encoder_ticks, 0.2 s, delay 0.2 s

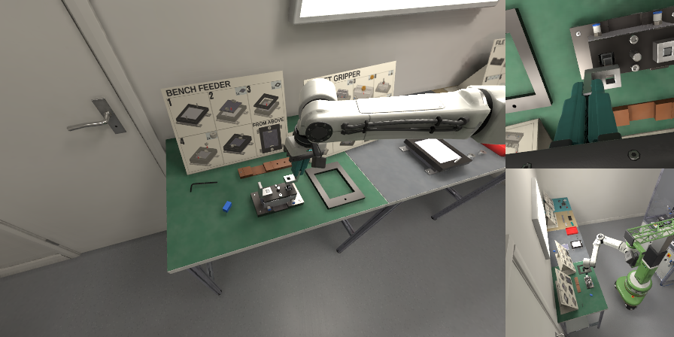R joints 61 87 -105 118 80 -78 63, 797 -90 127, 0 0 -100, 9 100 0, 7. Torso joints 512. Base. Head -22 50. Camera 513 167 568, 59 -23 -77, -37 -93 0
2746,3038,855,3386,2963,1158,2763,7,512,0,0,2048,1802,2622

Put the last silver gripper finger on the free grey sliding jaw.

2758,3039,837,3415,2949,1169,2778,0,512,0,0,2048,1801,2621
